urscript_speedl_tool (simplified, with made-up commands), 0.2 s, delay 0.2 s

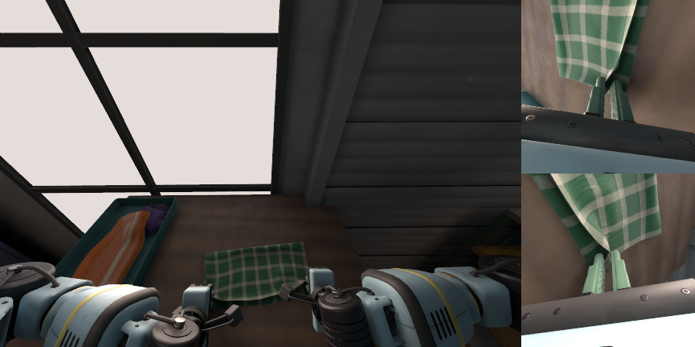R 136 530 190, 1 82 57, 0 -57 82, 11. L -132 528 151, -1 82 57, 0 57 -82, 10. Base. Head 0 38. Camera 554, 0 61 79, 100 0 0

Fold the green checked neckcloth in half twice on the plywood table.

right: speedl(in_tool([0.000, -0.001, -0.071, 0.58, 0.00, 0.00]), a=5)
right: rq_move(206)
left: speedl(in_tool([-0.001, -0.030, -0.049, -0.64, 0.03, -0.01]), a=5)
left: rq_move(206)
set_base([0.000, 0.000, 0.00])
set_head([0.00, 0.00])
